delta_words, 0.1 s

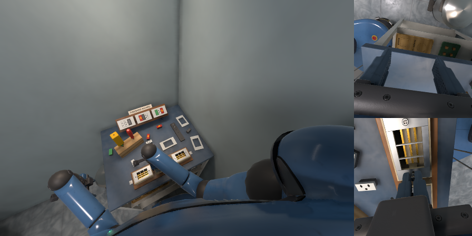R -135 769 237, 0 100 0, 48 0 -88, 8. L -472 757 108, 0 100 0, -44 0 90, 72. Base. Camera 851, 0 78 63, 100 0 0

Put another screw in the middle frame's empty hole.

R down 5 close 3 L tipaway 0 B500500500
